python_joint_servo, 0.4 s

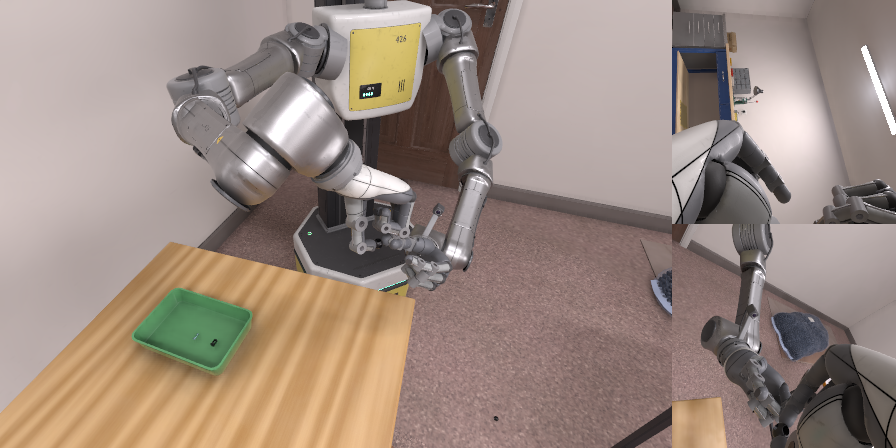R joints 70 64 -54 59 -60 84 91, 703 -333 920, 21 0 -98, -6 100 -1, 3, tips 18 37 122, 19 64 124, 7 49 67, -11 46 60. L joints 61 -3 -65 36 -114 -47 -74, 698 -281 881, 6 -79 62, -100 -7 0, 13, tips 15 -30 134, 16 -71 135, 7 -47 81, -11 -44 72. Torso joints 544. Camera 1016 -536 1273, -70 30 -64, 40 92 -1
right.servo_j([1.226, 1.114, -0.950, 1.022, -1.050, 1.461, 1.591])
right.gripper.move(0.003)
right.move_thumb(0.018, 0.037, 0.122)
right.move_index(0.019, 0.064, 0.124)
right.move_middle(0.007, 0.049, 0.067)
right.move_ring(-0.011, 0.046, 0.060)
left.servo_j([1.069, -0.060, -1.127, 0.626, -1.995, -0.815, -1.299])
left.gripper.move(0.013)
left.move_thumb(0.015, -0.030, 0.134)
left.move_index(0.016, -0.071, 0.135)
left.move_middle(0.007, -0.047, 0.081)
left.move_ring(-0.011, -0.044, 0.072)
torso.move(0.544)

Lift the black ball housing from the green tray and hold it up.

right.servo_j([1.213, 1.098, -0.954, 1.057, -1.060, 1.427, 1.616])
right.gripper.move(0.000)
right.move_thumb(0.017, 0.044, 0.120)
right.move_index(0.020, 0.058, 0.121)
right.move_middle(0.007, 0.048, 0.068)
left.servo_j([1.104, -0.075, -1.181, 0.595, -1.922, -0.832, -1.304])
left.move_index(0.016, -0.072, 0.135)
left.move_ring(-0.010, -0.043, 0.071)
torso.move(0.543)
